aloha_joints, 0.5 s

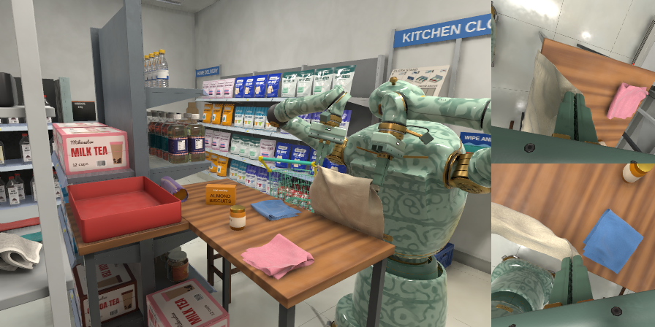R joints 142 29 -79 117 -116 125 7, 467 -84 190, 29 -1 -96, 62 -76 20, 2. L joints 146 37 -86 123 148 -116 40, 469 124 175, 29 1 -96, 95 8 29, 2. Torso joints 107. Base. Camera 1204 544 374, -57 -80 -20, -82 58 2
[2.553, 0.648, -1.509, 2.138, 2.578, -2.026, 0.697, 0.02, 2.472, 0.498, -1.377, 2.042, -2.023, 2.180, 0.116, 0.02, 0.107, 0.000, 0.000, 0.000]

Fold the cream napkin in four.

[2.411, 0.602, -1.528, 1.925, 2.457, -2.046, 0.540, 0.00, 2.408, 0.473, -1.482, 1.841, -2.075, 2.093, -0.033, 0.00, 0.107, 0.000, 0.000, 0.000]
